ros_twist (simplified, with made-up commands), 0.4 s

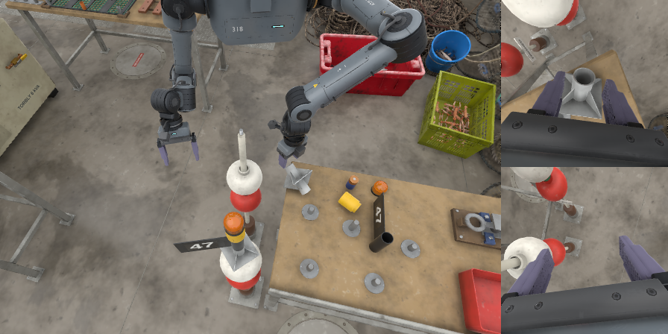R 410 -300 988, 43 4 -90, 10 -100 0, 94. L 417 78 936, -2 -1 -100, -56 83 0, 54. Base. Camera 953 -97 1808, -51 3 -86, 9 100 -1

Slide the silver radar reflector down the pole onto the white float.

right_twist: {linear: {x: 0.000, y: 0.000, z: 0.000}, angular: {x: 0.00, y: 0.00, z: 0.00}}
right_gripper: {position: 0.094}
left_twist: {linear: {x: -0.001, y: 0.002, z: -0.032}, angular: {x: 0.00, y: 0.00, z: 0.00}}
left_gripper: {position: 0.054}
cmd_vel: {linear: {x: 0.000, y: 0.000}, angular: {z: 0.000}}
